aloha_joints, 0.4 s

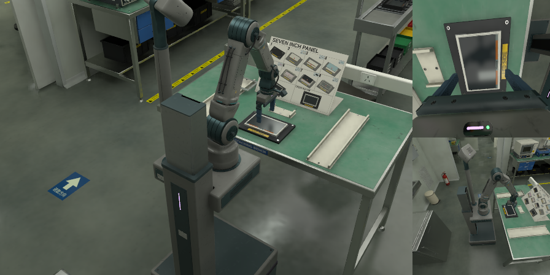R joints 4 16 7 130 -3 35 93, 424 13 75, -1 0 -100, -100 -4 1, 110. Torso joints 462. Base. Camera -1066 -863 1218, 62 51 -60, 62 -78 -3
[0.073, 0.276, 0.123, 2.274, -0.060, 0.604, 1.629, 1.00, 0.462, 0.000, 0.000, 0.000]

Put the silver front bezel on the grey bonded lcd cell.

[0.073, 0.270, 0.123, 2.272, -0.058, 0.613, 1.629, 1.00, 0.462, 0.000, 0.000, 0.000]
